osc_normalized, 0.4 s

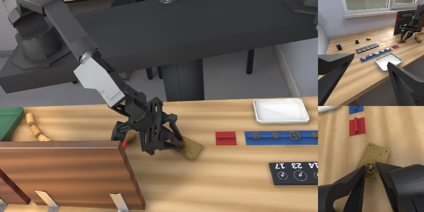R 469 -69 21, 4 53 -85, 100 -9 -1, 21. L 351 363 143, 76 -58 -30, -65 -69 -31, 66. Camera 887 -72 526, -74 -4 -67, 8 98 -16

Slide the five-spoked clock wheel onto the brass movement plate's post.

[-0.001, 0.000, -0.020, 0.000, 0.000, 0.000, 0.40, 0.000, 0.000, 0.000, 0.000, 0.000, 0.000, -1.00]
